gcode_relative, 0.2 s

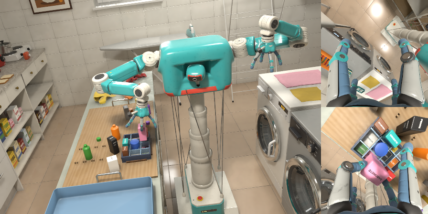R 358 -359 173, 1 -16 -99, -100 0 -1, 48, tips 0 -30 123, 81 0 120, 0 32 123, -76 0 122. L 328 323 422, 0 0 -100, 0 -100 0, 126, tips 0 73 123, 73 0 123, 0 -73 123, -73 0 123. Base. Camera 1693 -226 996, -88 -1 -47, 5 99 -12

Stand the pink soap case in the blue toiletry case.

T1 G91 G1 X2.8 Y0.5 Z-19.4 A0.2 B0.5 C0.0 S33.8
